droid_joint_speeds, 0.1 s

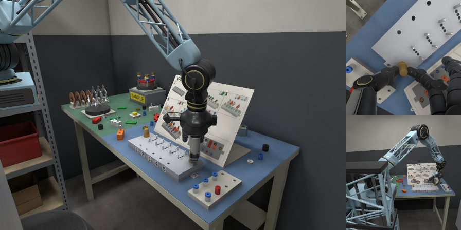R joints 48 52 -1 89 12 43 -109, 572 -526 66, 7 12 -99, 63 77 14, 13, tips 0 -20 175, 30 95 176, 0 16 177, -30 95 176. Torso joints 593. Base. Camera 150 -1007 443, 54 77 -35, 82 -57 0

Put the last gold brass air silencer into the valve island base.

[-0.28, -0.11, -0.38, 0.30, 0.61, -0.43, 1.57, 1.00, 0.000, 0.000, 0.000, 0.000, 0.000, 0.000, 0.000, 0.000, 0.000, 0.000, 0.000, 0.000, 0.000, 0.000, 0.000, 0.00]
